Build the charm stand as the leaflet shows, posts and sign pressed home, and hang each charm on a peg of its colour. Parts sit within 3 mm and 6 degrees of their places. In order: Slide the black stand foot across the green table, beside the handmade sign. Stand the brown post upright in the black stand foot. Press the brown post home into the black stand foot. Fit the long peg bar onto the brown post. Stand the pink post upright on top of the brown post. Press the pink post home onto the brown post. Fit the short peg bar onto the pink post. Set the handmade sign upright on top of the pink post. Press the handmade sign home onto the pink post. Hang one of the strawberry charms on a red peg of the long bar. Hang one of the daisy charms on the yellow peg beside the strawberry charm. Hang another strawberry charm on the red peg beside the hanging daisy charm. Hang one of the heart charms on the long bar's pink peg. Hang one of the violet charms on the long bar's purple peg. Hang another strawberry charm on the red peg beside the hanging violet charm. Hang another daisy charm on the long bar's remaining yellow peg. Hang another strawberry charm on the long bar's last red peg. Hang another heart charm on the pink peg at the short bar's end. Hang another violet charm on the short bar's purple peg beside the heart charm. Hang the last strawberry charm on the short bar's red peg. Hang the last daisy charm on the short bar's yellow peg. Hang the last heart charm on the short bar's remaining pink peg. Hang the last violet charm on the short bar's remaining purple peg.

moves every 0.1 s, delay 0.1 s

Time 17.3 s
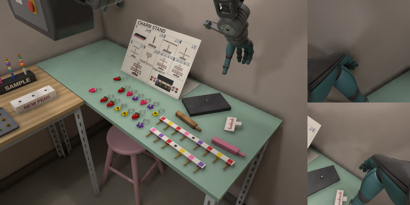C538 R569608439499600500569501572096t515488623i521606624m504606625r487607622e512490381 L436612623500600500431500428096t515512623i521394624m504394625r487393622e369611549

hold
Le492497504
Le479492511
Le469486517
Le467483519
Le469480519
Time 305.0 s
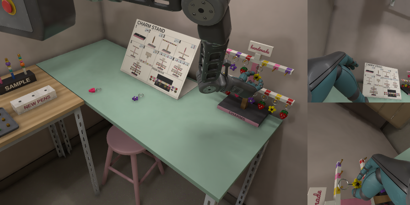C538 R595625445567500574565549441015t515527624i515568625m507545563r490543556e528536390 L361599525583552479456538418096t515512623i521394624m504394625r487393622e308588427

R507502509
R510502513
R510501511
R509501510
R507503508
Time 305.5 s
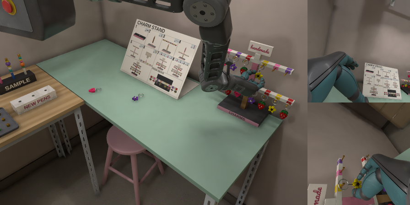C538 R599625450567500574565547441015t515527624i515568625m507545563r490543556e530539394 L361599525583552479456538418096t515512623i521394624m504394625r487393622e308588427

R504507505
R501509501t502511497i502488497
R500507499t501504499i501496499
Rt500499500i500501500
Rt500497500i500503500
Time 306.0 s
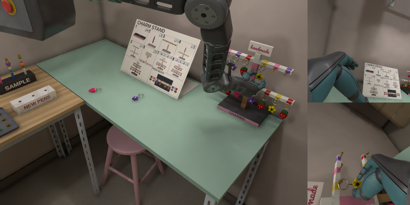C538 R600628451567500574565547441016t516526624i515569625m507545563r490543556e531541396 L361599525583552479456538418096t515512623i521394624m504394625r487393622e308588427

Rt500495500i500505500
Rt500494500i500505500m500499505r500498504
Rt500497500i500502500m500499506r500499505
Rm499500506r500499505
Ri500499500m499500506r500499505
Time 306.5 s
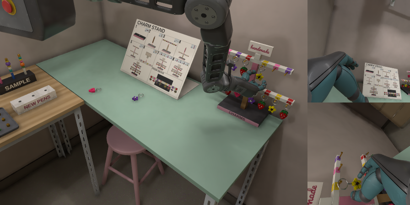C538 R600628451567500574565547441024t515520624i515574626m507544568r490542560e531541396 L361599525583552479456538418096t515512623i521394624m504394625r487393622e308588427

Rm500499505r500499505
Rm500500502
Rm500500502
hold
hold
R492500492
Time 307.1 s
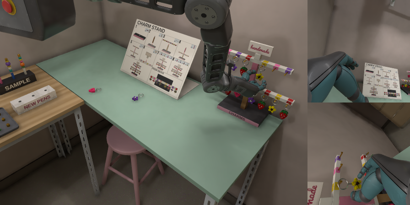C538 R600628451567500574565547441024t515520624i515574626m506544574r490541566e531541396 L361599525583552479456538418096t515512623i521394624m504394625r487393622e308588427

R482501485500500501500
R469505486499502505500
R460509495498503509500
R451512506498504513500
R447514512497504516500
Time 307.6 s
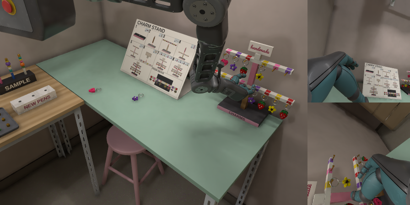C538 R585631448569509571557553437023t515520624i515574626m506544574r490541566e529537392 L361599525583552479456538418096t515512623i521394624m504394625r487393622e308588427

R445515515496504517500
R446514516496504516500
R446514517496504516500
R446513518496504516500
R446512519496503516500
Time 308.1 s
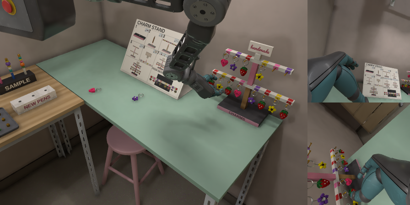C538 R557639455568534565536562430023t515520624i515574626m506544574r490541566e530539394 L361599525583552479456538418096t515512623i521394624m504394625r487393622e308588427

R447512520496503515500
R447512521495503515500
R447511522495502515500e508515527
R447510522495502515500
R448509522495502514500
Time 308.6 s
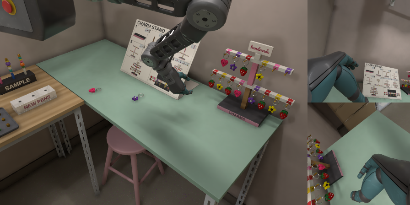C538 R530646465559556558516563424023t515520624i515574626m506544574r490541566e533546406 L361599525583552479456538418096t515512623i521394624m504394625r487393622e308588427

R447510522494502514500
R447509523495502514500
R448508524494502513500
R448508523494502513500
R448508524494501513500
